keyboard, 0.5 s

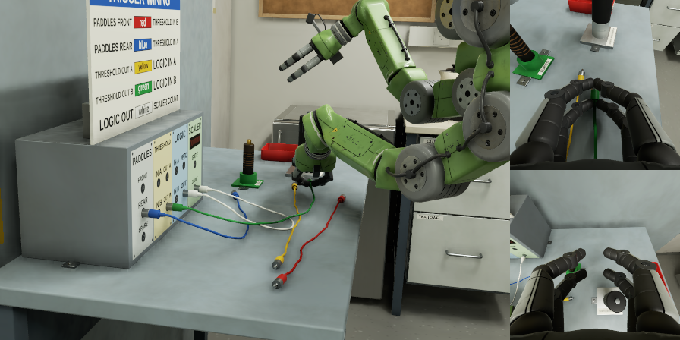R 95 135 1673, -77 62 16, 20 0 98, 26, tips 18 -21 147, 18 21 147, -18 21 147, -18 -21 146. L 145 370 1491, -1 61 79, 100 -1 2, 0, tips 18 3 146, 18 -8 146, -18 -9 146, -18 9 146. Base. Camera 1300, 1 23 97, 100 -3 0

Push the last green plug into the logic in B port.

L> a60 r14 s65 q20 thumb 0 -4 -3 index 0 6 -4 middle 0 6 -4 ring 0 -6 -4
